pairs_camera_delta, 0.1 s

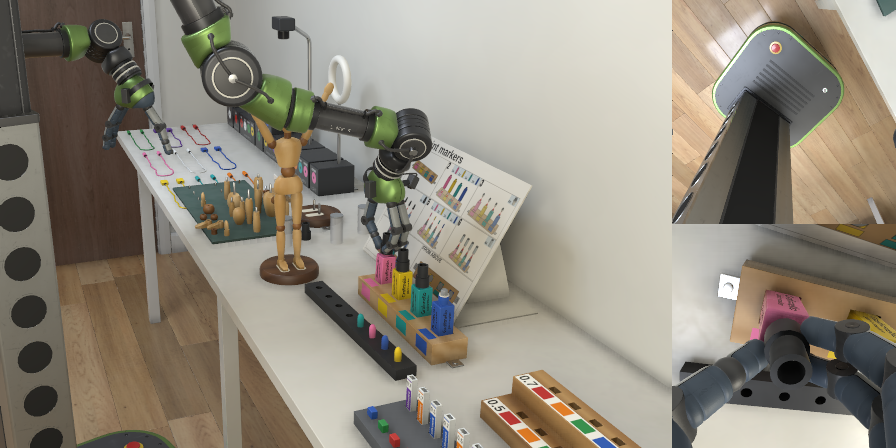R 96 39 1597, 3 96 28, 67 19 -72, 15, tips 0 -17 144, 12 18 146, -12 13 145. L -440 -175 1807, -1 94 34, 95 11 -28, 126, tips 0 75 145, 12 -74 147, -12 -74 147. Base. Camera 697, 1 -94 -34

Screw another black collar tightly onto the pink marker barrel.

R: position x=+2 y=+0 z=+0 rotation rx=+0.2 ry=+34.9 rz=+12.2 grip=-14 thumb thumb_x=+0 thumb_y=+13 thumb_z=-5 index index_x=+0 index_y=-12 index_z=-4 middle middle_x=+0 middle_y=-7 middle_z=-2 | L: position x=+0 y=+0 z=+0 | base forward=+0 left=+0 turn_left=+0.0
